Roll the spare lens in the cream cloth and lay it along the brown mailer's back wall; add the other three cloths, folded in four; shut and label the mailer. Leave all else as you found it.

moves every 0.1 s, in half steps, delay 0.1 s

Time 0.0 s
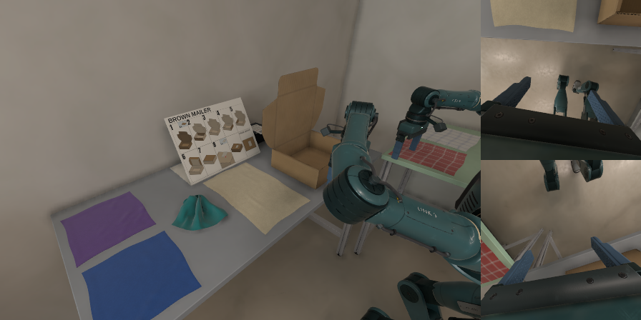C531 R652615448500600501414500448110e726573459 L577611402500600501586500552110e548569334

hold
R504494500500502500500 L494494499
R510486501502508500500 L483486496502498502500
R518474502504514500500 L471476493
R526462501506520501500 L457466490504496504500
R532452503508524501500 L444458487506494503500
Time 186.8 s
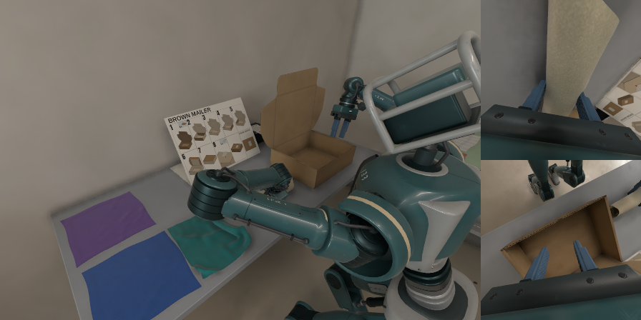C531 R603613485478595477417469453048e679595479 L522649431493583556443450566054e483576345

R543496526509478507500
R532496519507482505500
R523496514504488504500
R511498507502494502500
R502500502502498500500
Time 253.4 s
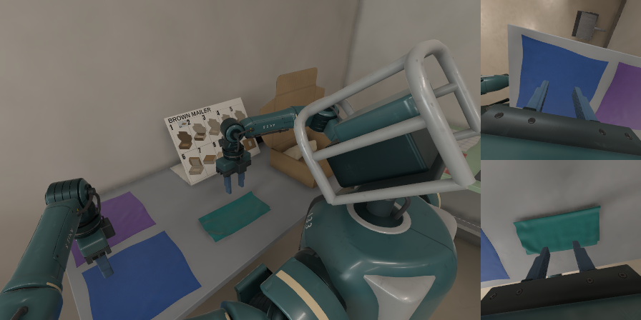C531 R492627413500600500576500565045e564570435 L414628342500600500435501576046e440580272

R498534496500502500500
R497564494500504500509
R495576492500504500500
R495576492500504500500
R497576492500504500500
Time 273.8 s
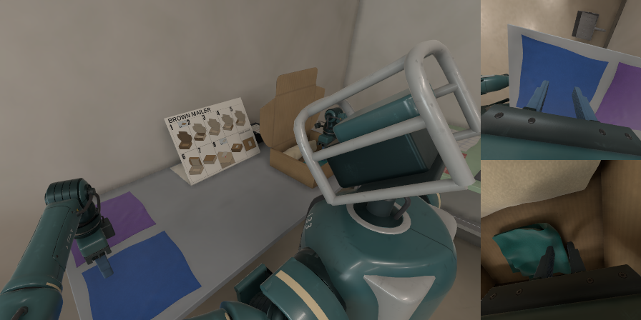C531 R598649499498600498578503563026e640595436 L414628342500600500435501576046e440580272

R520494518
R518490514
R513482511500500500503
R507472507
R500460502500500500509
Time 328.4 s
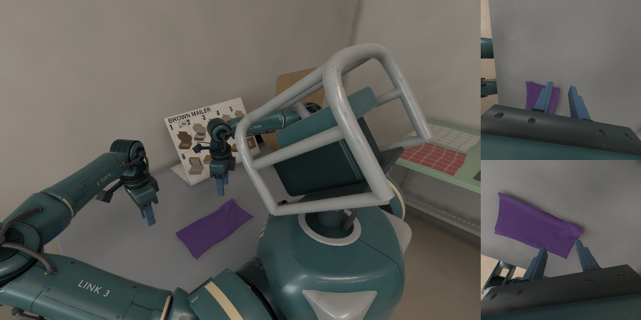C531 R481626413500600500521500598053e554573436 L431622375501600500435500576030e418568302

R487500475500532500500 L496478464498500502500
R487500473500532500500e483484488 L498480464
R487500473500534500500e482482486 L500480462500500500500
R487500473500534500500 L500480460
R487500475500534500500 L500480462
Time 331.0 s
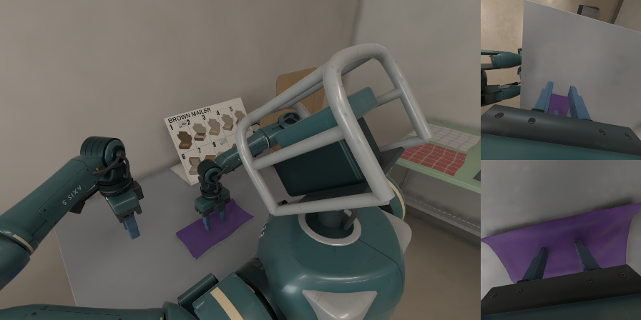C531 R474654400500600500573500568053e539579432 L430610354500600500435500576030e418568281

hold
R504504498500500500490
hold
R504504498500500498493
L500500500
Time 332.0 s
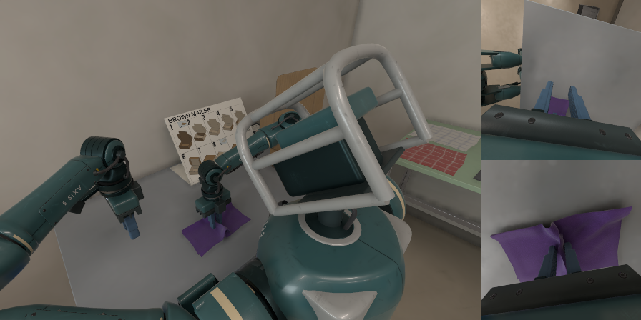C531 R475654399500600500573500568014e540579432 L430610354500600500435500576030e418568281

R504504498
R504504498500500498495
R504504498
R504504498
hold
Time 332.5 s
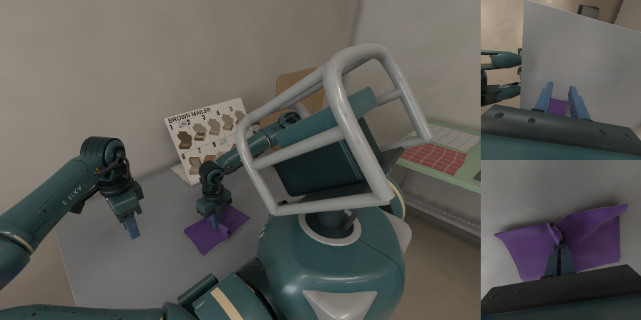C531 R475654398500600500573500568003e540579432 L430610354500600500435500576030e418568281

hold
hold
R502494500e502490498 L498496500502500498500
R502480500 L496492500503500494500
R500462498 L494488501507500491500
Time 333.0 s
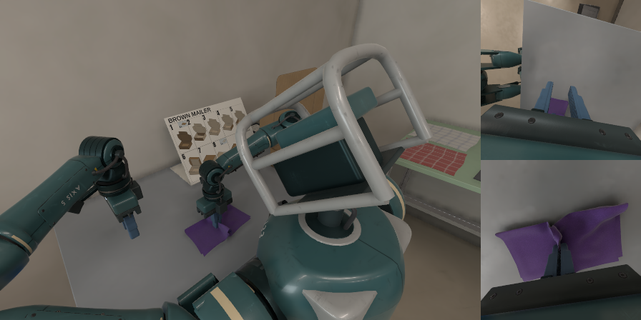C531 R476653398500600500573500568003e540578432 L430610354501600501435500576030e418568280

R500448500 L492486501511500489504
R502436502 L490482501513500485500
R506430503 L488478503512500483504
R511428505 L488476503514502482500e500508482
R513430507 L490478501514502482500e500510480
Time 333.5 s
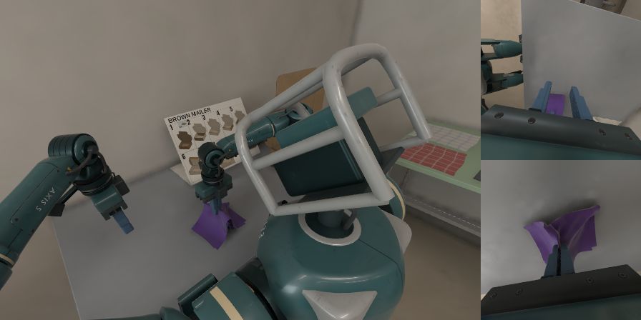C531 R477637398500600500573500568003e543571431 L427605354515598512435501576035e417571276

R517430508 L490478501515500484500e500510482
R523434510 L488476503515500484504
R531440513 L488474503514500482500
R538446514500502500500 L488476501512500483500
R546454515 L488478501512500483500
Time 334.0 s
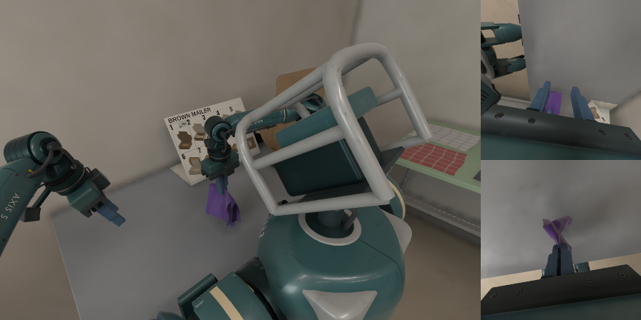C531 R483618401500600500573500568003e552563431 L424598355530592525436500576039e417574272

R554460517498502500500 L490476501514500482504
R560466518 L488476501514500482500
R562470520500504498500 L488476503514502482500
R562470520e562494502 L488476501514502482500
R562470520500502498500e564496500 L488474501515500484504
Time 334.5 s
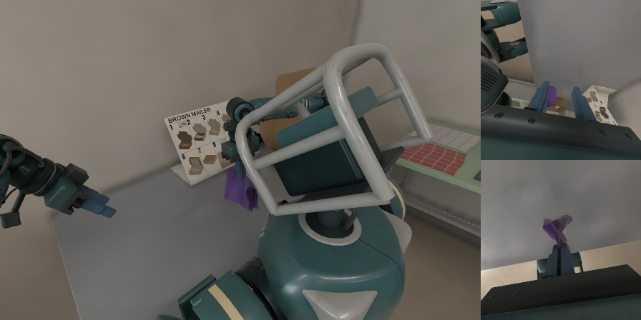C531 R499608407500600500575500566003e568561433 L421591355545581537436501577043e417577270

R564470520500502500500 L488474501515500484500
R562470520500504500500 L488474501512500483500
R556474518 L488478501511500485500
R548478515500502498500 L490480501511500487500
R537482510 L494484501509500489500
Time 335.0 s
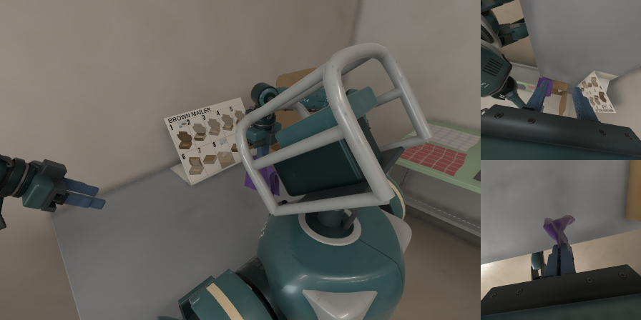C531 R516600412500600500577500564003e585562433 L418584355556569546436500577047e416579269

R525488508 L496490500505500493503
R513494505
hold
R500500500
hold
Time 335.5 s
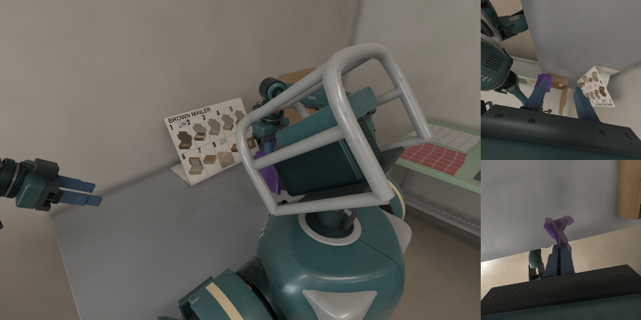C531 R520598414500600500577500564003e590564433 L417582355559565548436500577050e416580269

hold
hold
hold
hold
hold
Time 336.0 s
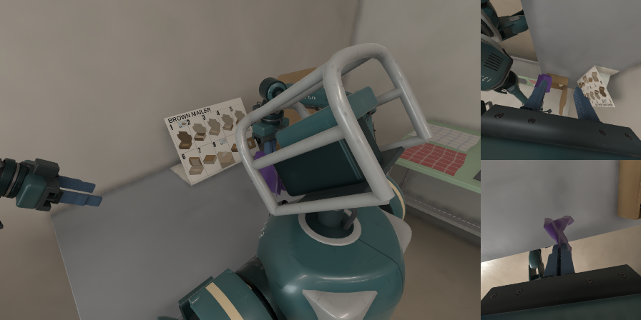C531 R520598414500600500577500564003e590564433 L417583355559565548436500577050e416580269

hold
hold
hold
hold
hold
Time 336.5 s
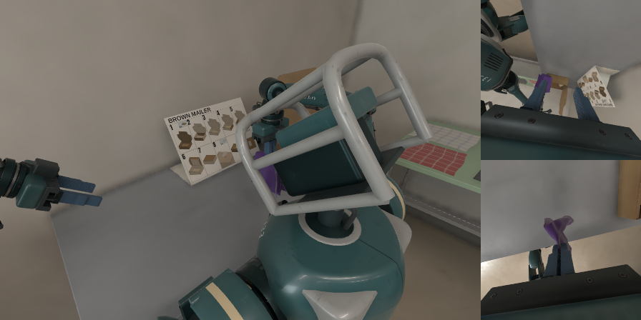C531 R520598414500600500577500564003e590564433 L417583355559565548436500577050e416580269

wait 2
B500499500
B500497500
B501494500
B501492500
B501490500
B501488500
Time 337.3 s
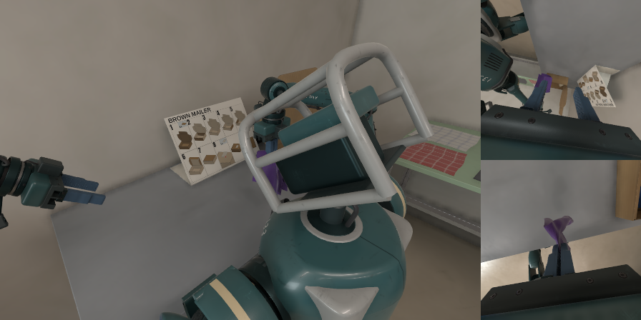C531 R522598415500600500577500564003e592564435 L418583357559565548436500577050e418580271

B501485500
B501483499
B502481499
B502479500
B502477500
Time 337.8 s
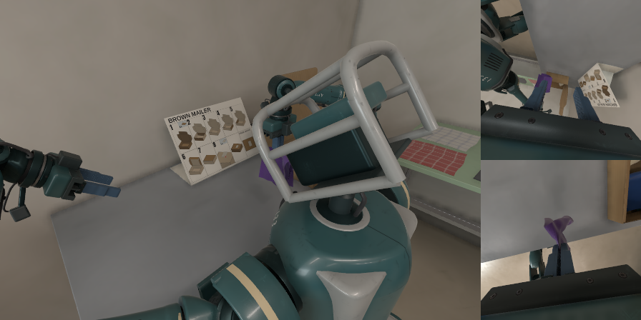C531 R528598421500600500577500564003e598564441 L425582363559565548437500577050e424580277

B502475500
B503474500
B503472500
B503470499
B502468499
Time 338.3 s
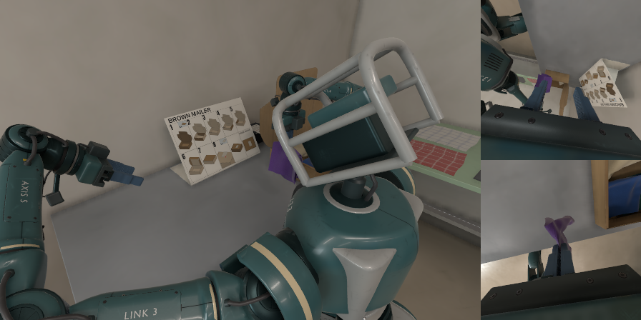C531 R538598432500600500577500564003e608564451 L434583373559565548437500577050e433580287

B503467499
B503466500
B503465500
B503464500
B504463499
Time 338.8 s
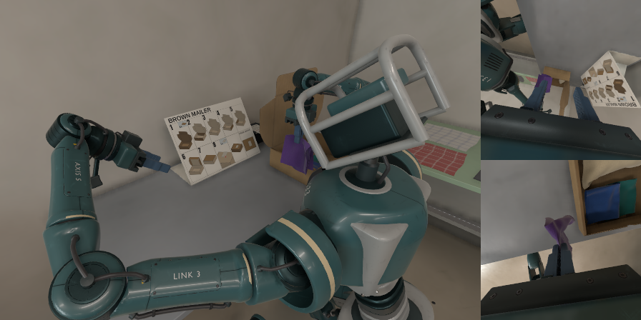C531 R551598445500600500577500564003e621564464 L447583387559565548437500577050e446580301

B504462499
B503461499
B503461500
B504461500
B504461499
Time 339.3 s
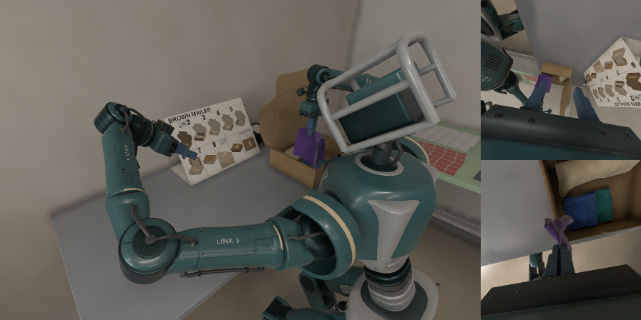C531 R566598461500600500577500563003e636564479 L463582403559565548437500578050e461580316

B503461499
B503461500
B504460500
B504461499
B504462499
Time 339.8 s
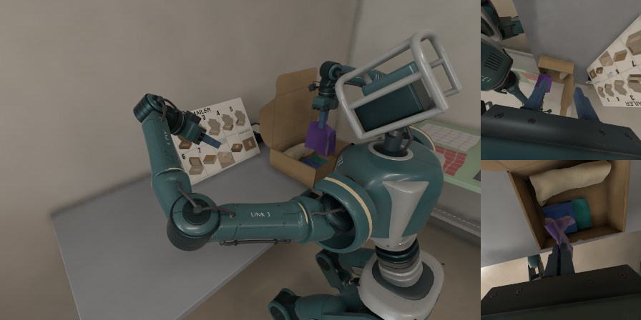C531 R582598476500600500577500563003e652564495 L478583418559565548437500578050e476580332

B503462500
B503463500
B503464499
B503465499
B503466500
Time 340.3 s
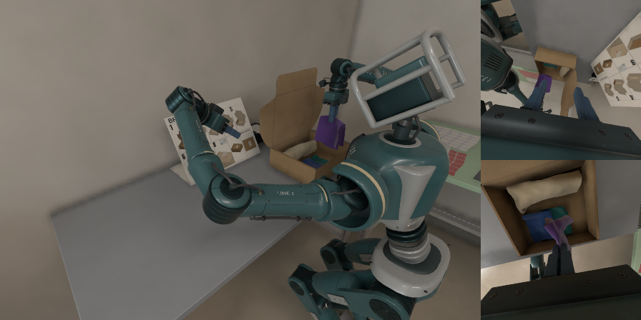C531 R597598491500600500578500563003e667564510 L493583434559565548437500578050e491580348

B503468500
B503470499
B503471499
B503472500
B502473500
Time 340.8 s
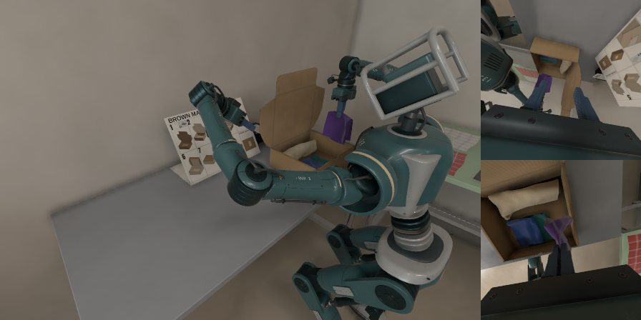C531 R609598504500600500578500563003e680564522 L505583447559565548437500578050e503580361

B502476500
B502478500
L498500500502500498500 B502480500
B502482499
L500500498500500500500 B501484499
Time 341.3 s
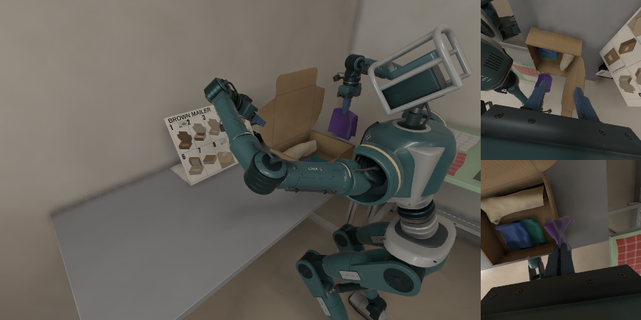C531 R619598514500600500578500563003e689564532 L514582456560564548437500578050e512580370

B501486500
B501488500
L498500500 B501490500
B501493500
B501495500
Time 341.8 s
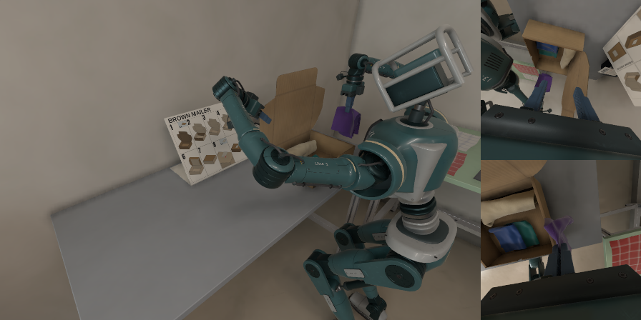C531 R624598519500600500578500563003e694564537 L520582462560564548438500578050e518580376

hold
hold
hold
hold
hold
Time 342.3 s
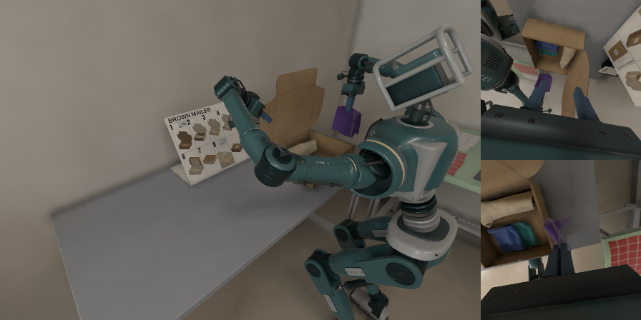C531 R625598520500600500578500563003e695564538 L520582463560564548438500578050e518580377

hold
hold
hold
hold
hold
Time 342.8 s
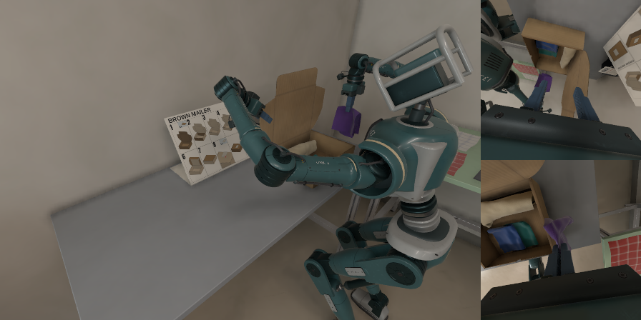C531 R625598520500600500578500563003e695564538 L520582463560564548438500578050e518580377

hold
hold
hold
hold
hold
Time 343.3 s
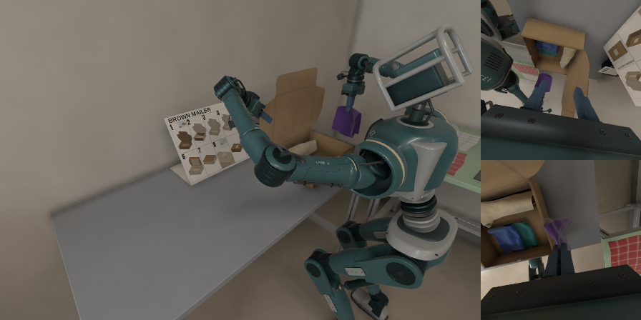C531 R625598520500600500578500563003e695564538 L520582463560564548438500578050e519580377

hold
hold
hold
hold
hold
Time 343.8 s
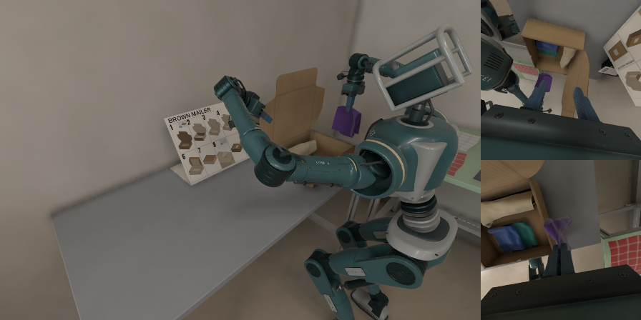C531 R625598520500600500578500563003e695564538 L520582463560564548438500578050e519580377

hold
R498506498 L500500500500498500500
R498514498 L498498502
R496524496 L496498504
R493532495 L498498504
R489536489500498500500 L496496504
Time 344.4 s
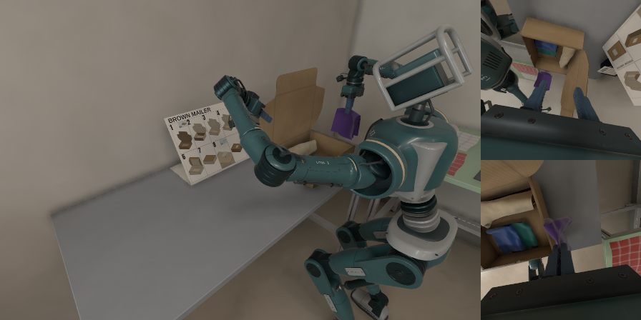C531 R624601519500600500578500563003e695564539 L520582463559564548437500578050e518580377

R484536485502498500500 L495494507
R478532482504500498500 L495496509
R472526479504500496500 L495496509
R470526477503500494500 L495494509
R472526477505500493500 L493492511
